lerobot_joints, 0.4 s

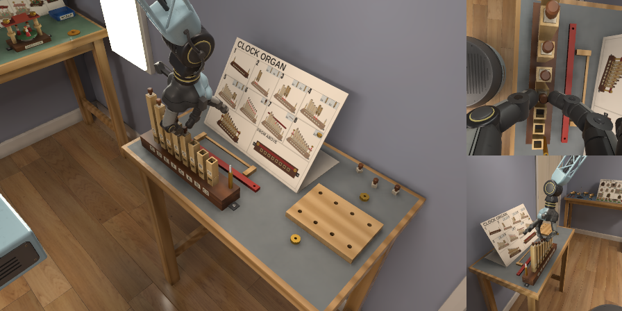R joints 28 29 25 123 7 28 -10, 612 9 182, 8 25 -96, 100 -4 7, 13, tips 0 -20 176, 30 115 165, 0 16 179, -30 116 164. Torso joints 594. Camera 124 -609 796, 54 49 -68, 67 -74 0
{"j1.pos": 28.0, "j2.pos": 28.6, "j3.pos": 25.4, "j4.pos": 122.7, "j5.pos": 6.8, "j6.pos": 28.3, "j7.pos": -9.9, "grip.pos": 8, "thumb_x.pos": 0.0, "thumb_y.pos": -20.3, "thumb_z.pos": 175.9, "index_x.pos": 30.3, "index_y.pos": 115.1, "index_z.pos": 165.1, "middle_x.pos": 0.0, "middle_y.pos": 15.6, "middle_z.pos": 178.7, "ring_x.pos": -30.3, "ring_y.pos": 116.3, "ring_z.pos": 163.6, "t1.pos": 593.8}

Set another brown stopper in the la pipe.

{"j1.pos": 28.0, "j2.pos": 28.6, "j3.pos": 25.4, "j4.pos": 122.7, "j5.pos": 6.8, "j6.pos": 28.3, "j7.pos": -9.9, "grip.pos": 16, "thumb_x.pos": 0.0, "thumb_y.pos": -27.8, "thumb_z.pos": 176.0, "index_x.pos": 30.3, "index_y.pos": 118.0, "index_z.pos": 162.2, "middle_x.pos": 0.0, "middle_y.pos": 23.9, "middle_z.pos": 178.7, "ring_x.pos": -30.3, "ring_y.pos": 119.3, "ring_z.pos": 161.6, "t1.pos": 593.8}
